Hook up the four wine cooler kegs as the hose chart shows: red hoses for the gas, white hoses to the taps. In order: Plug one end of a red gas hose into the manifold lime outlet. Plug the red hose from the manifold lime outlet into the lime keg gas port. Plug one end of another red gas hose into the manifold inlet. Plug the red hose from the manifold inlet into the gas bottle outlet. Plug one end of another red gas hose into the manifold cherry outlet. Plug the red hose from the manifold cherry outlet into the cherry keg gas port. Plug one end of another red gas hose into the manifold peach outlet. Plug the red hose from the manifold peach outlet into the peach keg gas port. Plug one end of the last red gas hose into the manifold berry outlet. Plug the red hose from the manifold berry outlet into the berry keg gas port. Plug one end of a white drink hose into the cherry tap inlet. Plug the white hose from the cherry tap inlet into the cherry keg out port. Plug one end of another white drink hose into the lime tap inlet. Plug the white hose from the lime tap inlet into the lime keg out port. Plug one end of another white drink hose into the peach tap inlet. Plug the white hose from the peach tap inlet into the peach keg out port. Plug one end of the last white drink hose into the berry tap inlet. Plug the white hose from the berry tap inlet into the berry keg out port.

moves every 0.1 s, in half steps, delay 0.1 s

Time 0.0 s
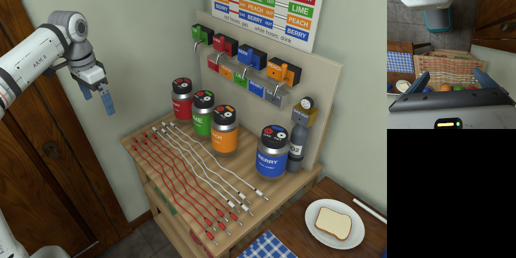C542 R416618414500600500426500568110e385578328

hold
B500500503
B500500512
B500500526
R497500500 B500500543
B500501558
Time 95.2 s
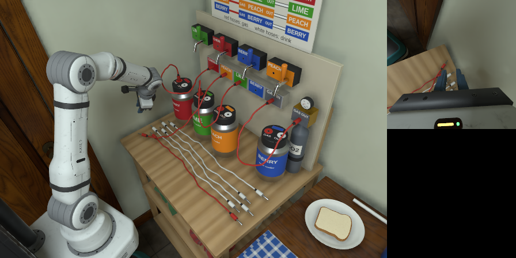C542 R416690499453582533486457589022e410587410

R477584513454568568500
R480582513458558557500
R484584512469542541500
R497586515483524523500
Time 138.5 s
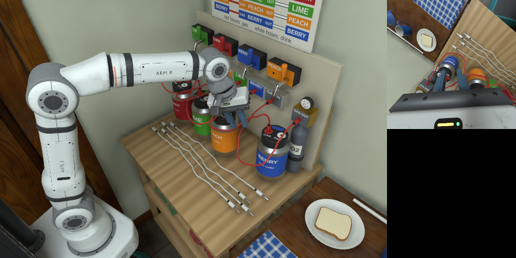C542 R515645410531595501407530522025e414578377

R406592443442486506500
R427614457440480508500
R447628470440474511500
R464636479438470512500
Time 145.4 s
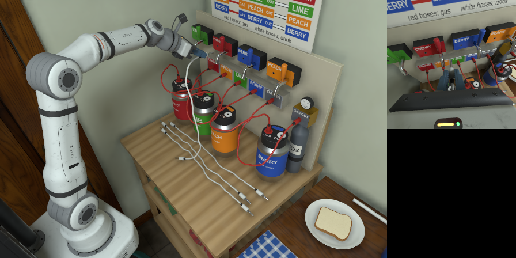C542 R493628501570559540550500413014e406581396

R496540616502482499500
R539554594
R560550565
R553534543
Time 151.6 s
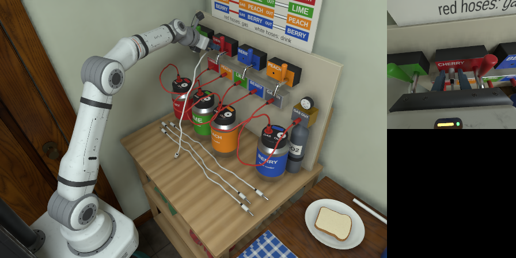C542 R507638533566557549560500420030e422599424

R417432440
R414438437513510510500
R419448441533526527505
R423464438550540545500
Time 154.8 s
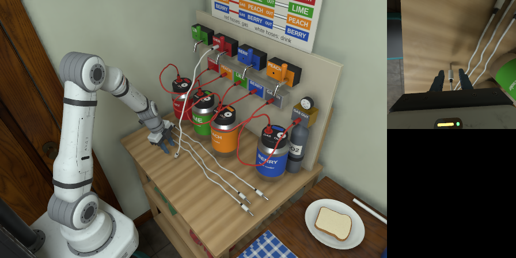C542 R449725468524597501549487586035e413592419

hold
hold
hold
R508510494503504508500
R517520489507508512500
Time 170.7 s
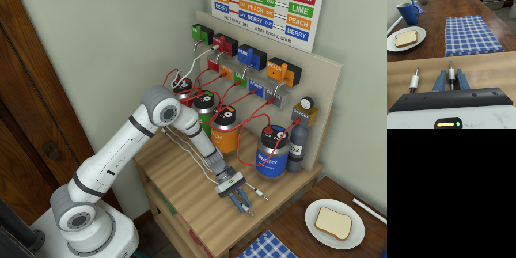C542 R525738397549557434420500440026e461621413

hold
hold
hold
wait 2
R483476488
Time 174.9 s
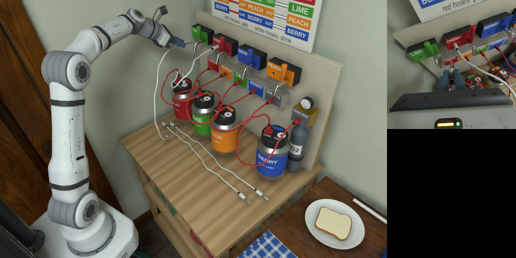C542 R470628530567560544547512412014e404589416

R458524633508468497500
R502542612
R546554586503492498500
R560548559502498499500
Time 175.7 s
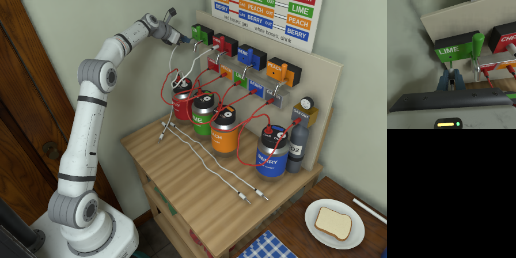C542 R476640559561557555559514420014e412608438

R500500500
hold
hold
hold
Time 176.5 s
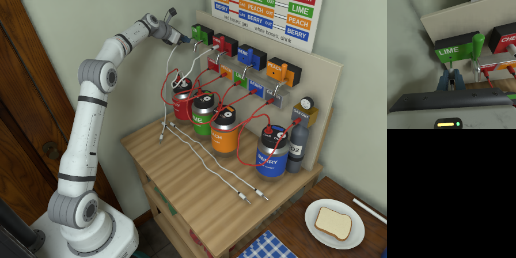C542 R476640559561557555559514420014e412608438

R505498504503500498500
R509498506
R512500509
R513500510
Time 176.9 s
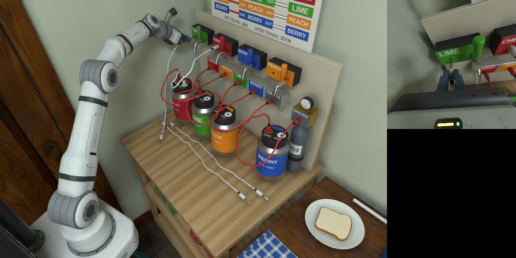C542 R478639560562556556559514421014e413608439

R512500509
R509500506
hold
hold
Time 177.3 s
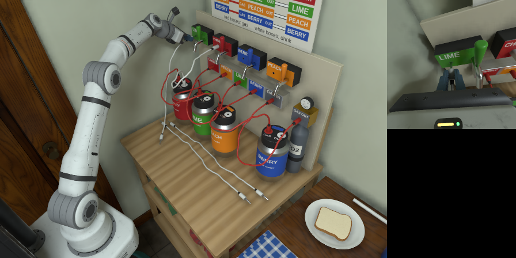C542 R480639562561555556559514421014e414611441

hold
hold
R509500506
R517500512
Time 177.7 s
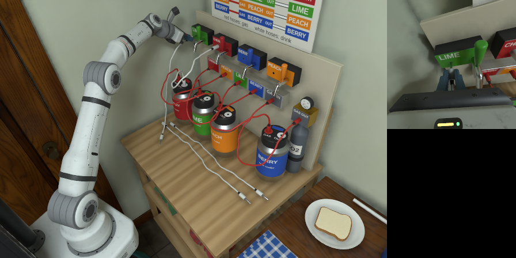C542 R480639562562555556559514421014e415612442

R523500517
R531500521
R534502525502500496500
R533502523
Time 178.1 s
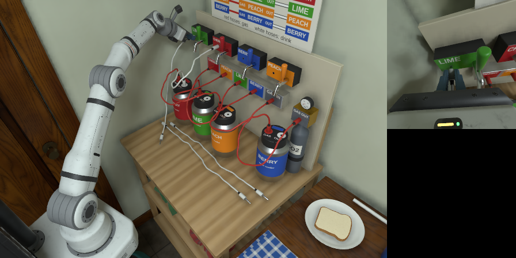C542 R482639564561557555559514420014e417617445

R530502520
hold
R508502504
R502502499
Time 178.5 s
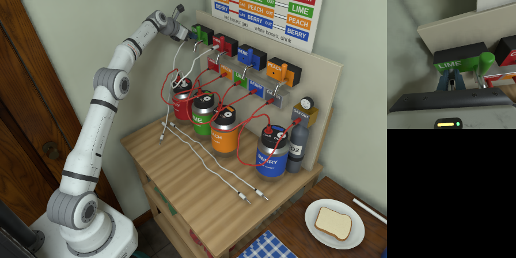C542 R485639565561557555559514421014e418621447

hold
R500502500
hold
hold
R500502500500500500516
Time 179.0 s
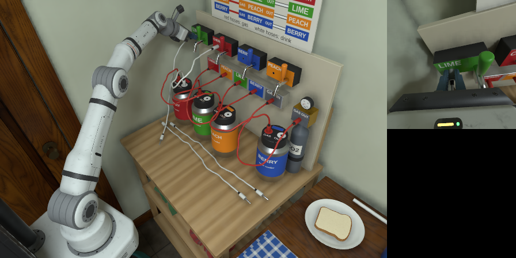C542 R485639565562555556559514421014e417618446

hold
hold
hold
hold
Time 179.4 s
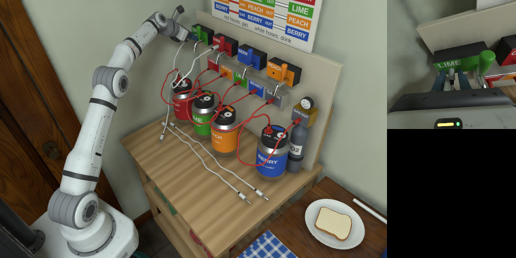C542 R485639565562555556559514421030e417618446

hold
R487488490
R468468474
R442444456
R424434443
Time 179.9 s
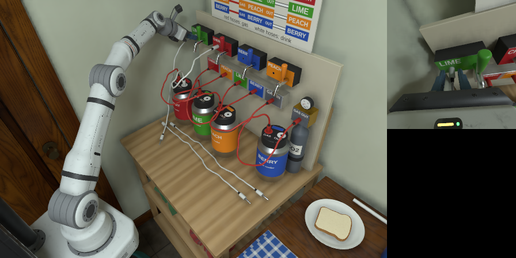C542 R482637563562555556559514421030e415614443

R410436435504506509500
R405444429511516524500
R401460420516524538511
R400478408518530547500
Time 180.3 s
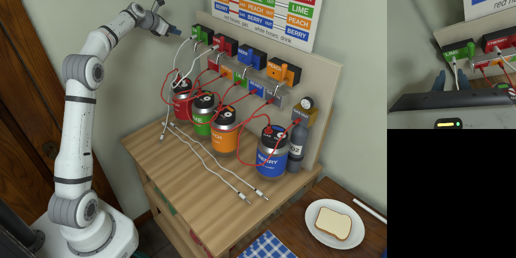C542 R464624550561557555554521419030e405597428

R400496398516536551500
R400510395513538553500
R404528397509540551500
R408546399503542550500
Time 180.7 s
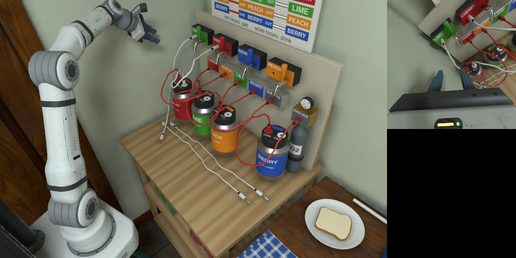C542 R443622530551570550523546414041e397584409

R418572406496546548500
R434598417488552544500
R451620432483556541500
R466634448481560537500
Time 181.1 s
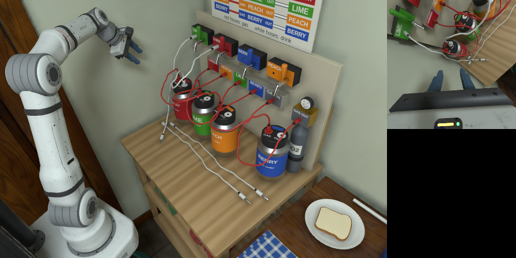C542 R427636510540585535479546414041e393580398

R478642459477566533500
R489644468475570529500
R492642473473570523500
R495640474472572519500
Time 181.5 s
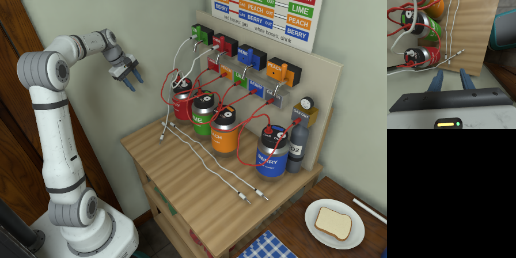C542 R421664501528596505433524430041e395584409

R493640475470572513500
R493638475469572509500
R496632478469570506500
R499622483471566502500
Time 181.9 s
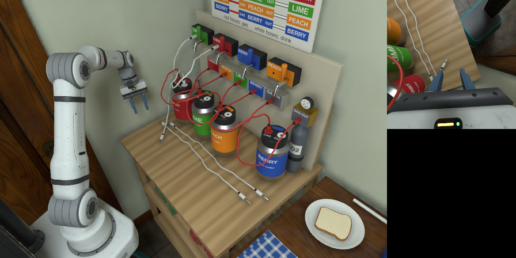C542 R420693496513596474405504471041e400597429

R511606494477554500500
R527586512486534498500
R543568527494516499500
R554560537
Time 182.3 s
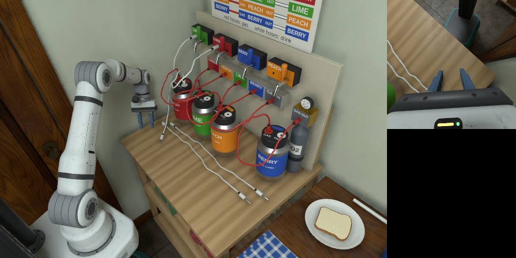C542 R422716495498590456400502508041e407613445

R553552540
R545544533
R529528521
R514512509
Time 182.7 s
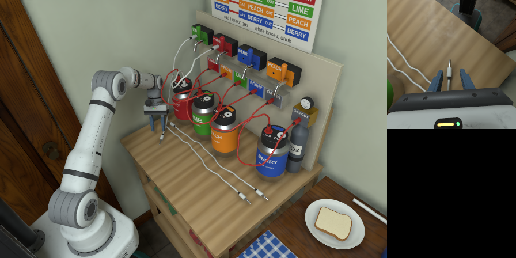C542 R433727503497589455401502511041e413627453

hold
hold
hold
hold
hold
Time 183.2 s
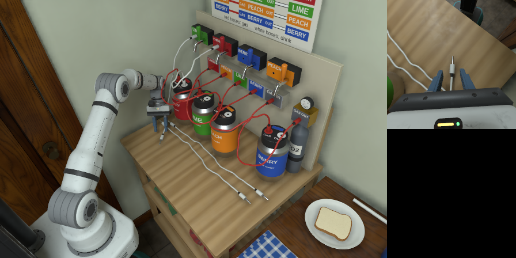C542 R435729504498590455401502510041e414629453

R499498498
hold
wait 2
R498510494501508492485
R496520488501518484500
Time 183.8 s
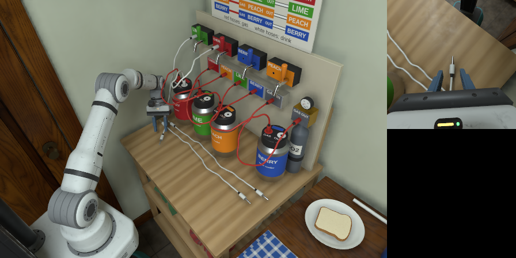C542 R435729504498590456401503511041e414629453

R495528486500522480500
R499530488501520482500
R501532494500512487500
R504526499
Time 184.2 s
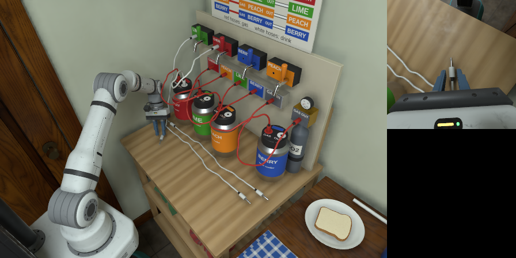C542 R434734502503590456404515524026e413629454

R502516503
R501506502
hold
R499500498500500500474
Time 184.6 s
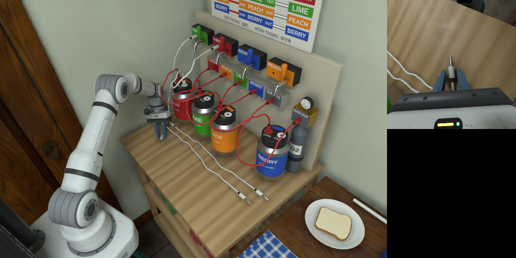C542 R434738502504590456405517525026e413631455

hold
R500498500
hold
hold
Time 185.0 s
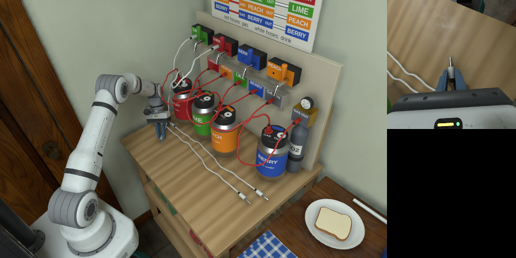C542 R434738502504589456405517525015e413631455

hold
hold
hold
hold
R499468498
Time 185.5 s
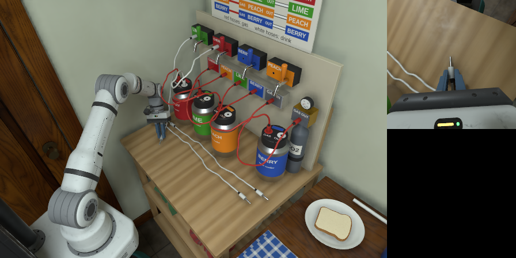C542 R434738502504590456405517525014e413631455

R495434496
R479406486501492504500
R467396473501482512500
R466386463503474518500
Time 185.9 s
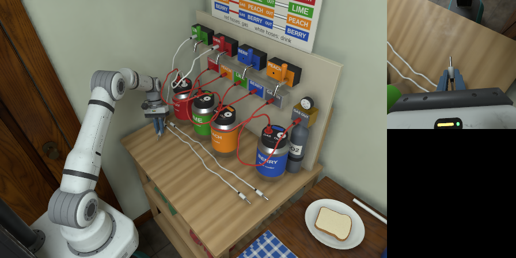C542 R433727500504590456404516524014e411623451

R480380455506472521500
R504378452509476521500
R524378452513478520500
R539380452516480518500
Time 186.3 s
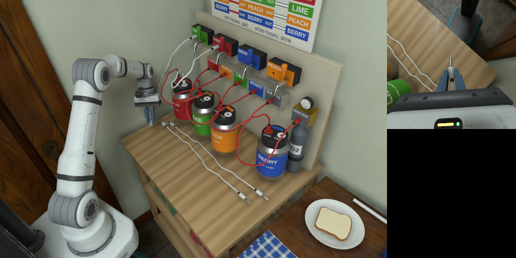C542 R429702492500592461400502506014e408604436

R548382454519482515500
R552386456520484513500
R552386456523484510500
R551386458525482506500
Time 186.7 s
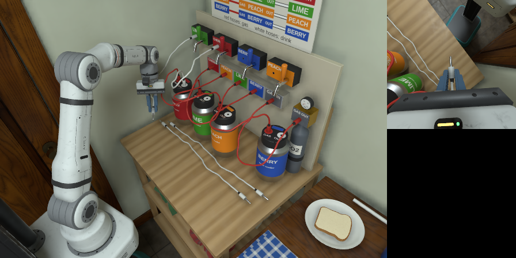C542 R438678482493596473401490491014e409590417

R552384456525482503500
R554386459526482501500
R558386464529482498500
R569390478528480494500
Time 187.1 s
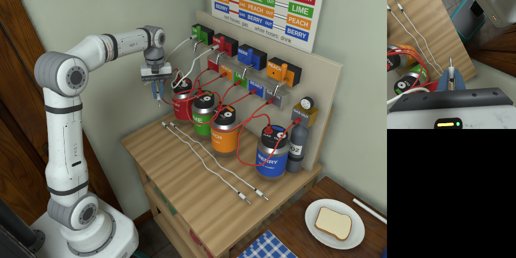C542 R450651472492599493404491475014e407581395

R580398497531484491500
R587420532550500492500
R591442564570518497500
R594462590582532498500
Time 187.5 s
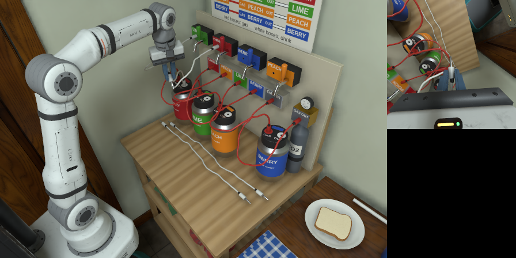C542 R464633473496599517406502467014e408580391

R597480607581538501500
R594504610572540503500
R587524594559542505500
R565550569544544509500
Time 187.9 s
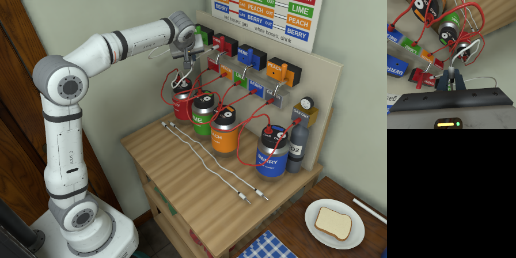C542 R483628493506576565401513495014e413581390

R544570544531542511500
R523584523521536511500
R512586509513528510500
R503588500505518506500
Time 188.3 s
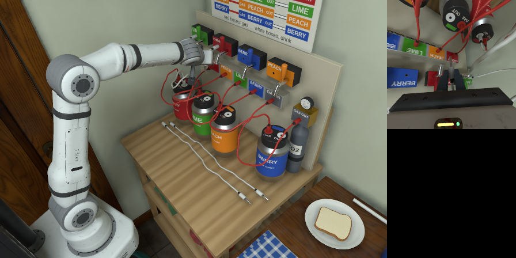C542 R494640504522558578403504525014e417583395

R499586498
R497584500
R499582498
R499570498
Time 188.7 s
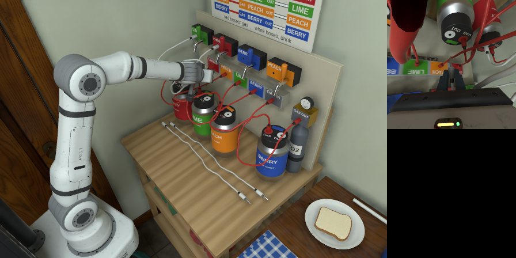C542 R495660504527557578405501532014e421586400

R499554498
R499528498
R499510498
hold
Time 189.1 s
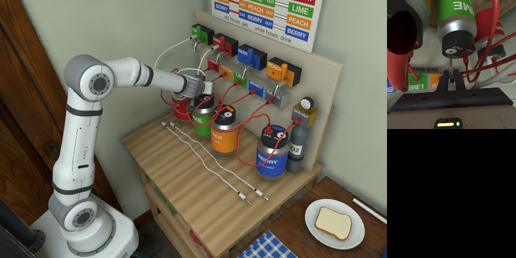C542 R495669504527557577405501533014e423587402

hold
hold
hold
hold
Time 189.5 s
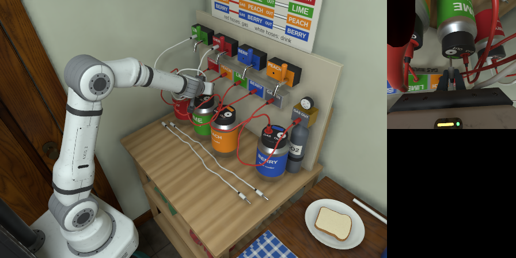C542 R494669504527557577405501533014e423587402

hold
R497504502
R495510504498500501500
R497514502
R500514503
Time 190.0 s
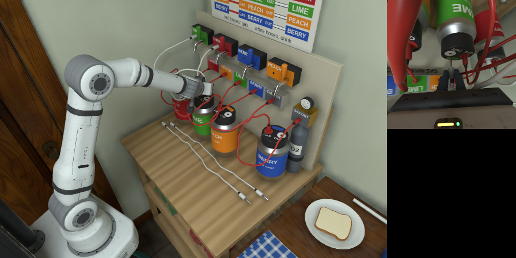C542 R494671504527558577406501533014e423587402

R500516500
R500516500
R500510500
hold
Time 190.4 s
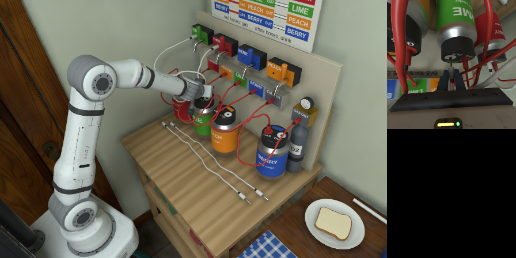C542 R494674504527558577406501533014e424588403

hold
hold
hold
R500512500
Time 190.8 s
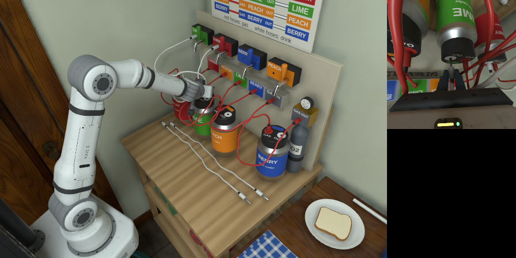C542 R494674504527558577406501533014e424588404

R500522500
R500530500
R500534500
R500536500
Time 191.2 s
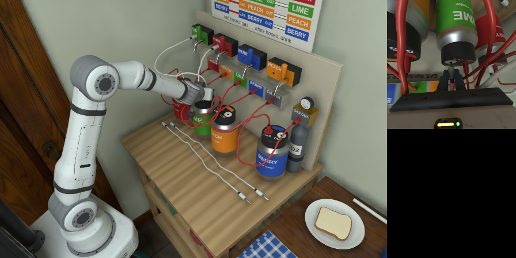C542 R494677504527557578405501533014e426589405

R500540500
R500538500
hold
R500508500
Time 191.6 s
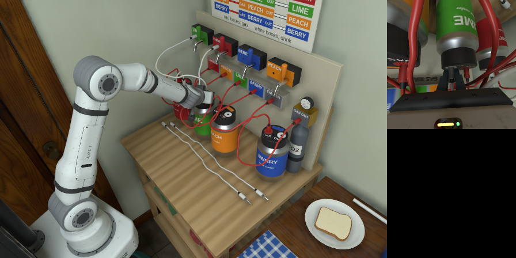C542 R494680504527556578405501533014e427590406

R500500500
hold
hold
hold
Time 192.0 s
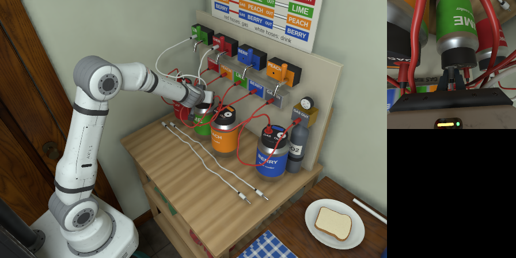C542 R494680504527557577405501533014e427590406

R500498500498500501516
hold
hold
hold
hold
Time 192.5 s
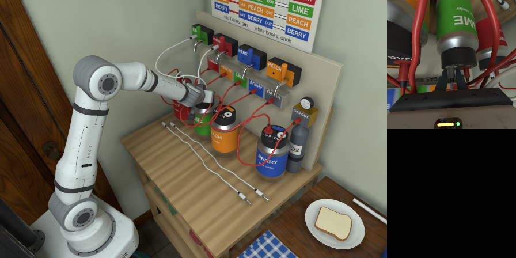C542 R494679504527558577405501533029e426590406

hold
R498484501
R500452500
R499416498
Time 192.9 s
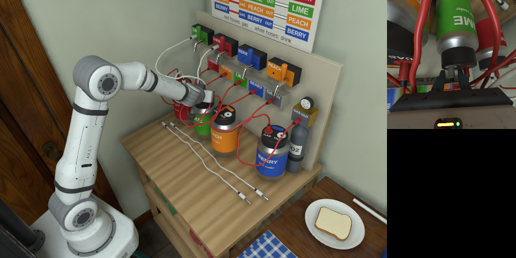C542 R494679504527558577405500533030e426590405

R498392494
R491382484506504505500
R481378469515510513500
R470378455523518523500
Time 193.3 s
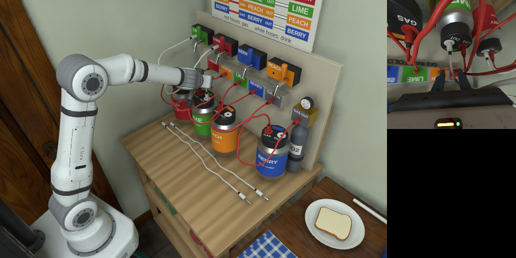C542 R493659503527558577406499533030e419584398

R463378448530522530500
R444390452532520536496
R415408462530516540500
R386442476525508546500
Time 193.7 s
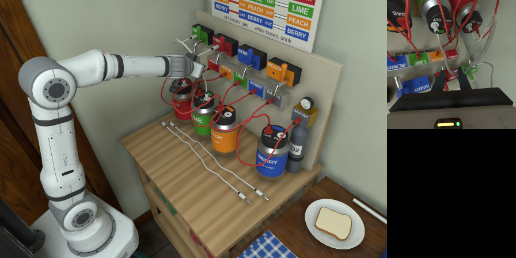C542 R485634493527547584414473543030e405577383

R367478494519500551500
R360512508514496555500
R360532514508494557500
R367556516502494562500
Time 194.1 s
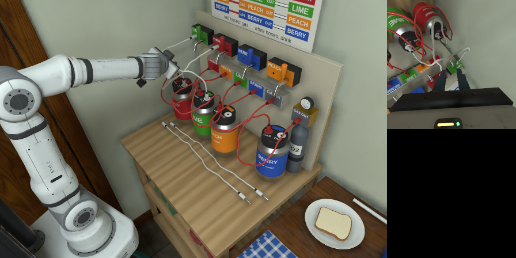C542 R459627490514542590431439539026e392575371

R382580517493496566500
R403606518485500569500
R422622519481506570500
R437632520475510569500
